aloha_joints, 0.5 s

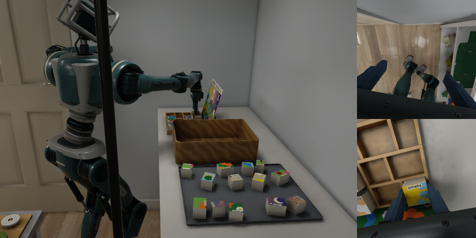R joints 80 12 -81 32 -101 85 -110, 642 -189 51, 1 0 -100, 77 64 0, 41. L joints 101 65 -91 121 -81 95 -99, 379 263 191, 0 0 -100, 42 -91 0, 110. Torso joints 403. Base. Camera -786 -1079 630, 76 54 -35, 58 -81 1
[1.768, 1.130, -1.589, 2.105, -1.411, 1.664, -1.724, 1.00, 1.396, 0.202, -1.413, 0.556, -1.770, 1.484, -1.917, 0.37, 0.403, 0.000, 0.000, 0.000]

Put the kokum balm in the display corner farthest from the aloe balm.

[1.768, 1.130, -1.589, 2.105, -1.411, 1.664, -1.724, 1.00, 1.395, 0.203, -1.413, 0.557, -1.771, 1.482, -1.917, 0.51, 0.403, 0.000, 0.000, 0.000]
